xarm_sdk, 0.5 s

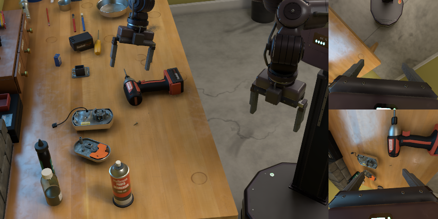R 449 -550 175, 43 4 -90, -74 59 -33, 110. L 512 -13 266, 0 0 -100, 0 100 0, 110. Camera 1370 293 1070, -59 -46 -66, -59 81 -3
right.set_servo_cartesian([449.2, -550.3, 175.3, -160.1, 16.6, -122.8])
right.set_gripper_position(850)
left.set_servo_cartesian([512.0, -12.7, 266.5, 179.9, 0.0, 180.0])
left.set_gripper_position(850)

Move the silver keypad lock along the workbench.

right.set_servo_cartesian([515.1, -556.6, 108.4, -156.9, -7.4, -91.2])
left.set_servo_cartesian([512.1, -12.7, 266.1, 180.0, 0.0, 180.0])
